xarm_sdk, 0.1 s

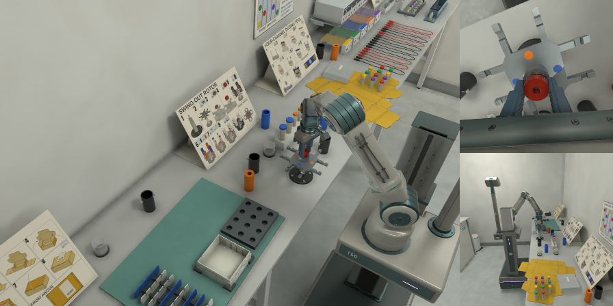R -115 -408 943, 0 0 -100, 97 -25 0, 32. Base. Camera 1043 35 2083, -59 -42 -69, -57 82 -1
arm.set_servo_cartesian([-114.8, -407.7, 943.5, -179.7, 0.0, 75.3])
arm.set_gripper_position(251)
base.move(0.0, 0.0, 0.0)

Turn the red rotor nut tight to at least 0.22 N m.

arm.set_servo_cartesian([-114.4, -408.6, 943.4, -179.4, 0.4, 73.8])
arm.set_gripper_position(351)
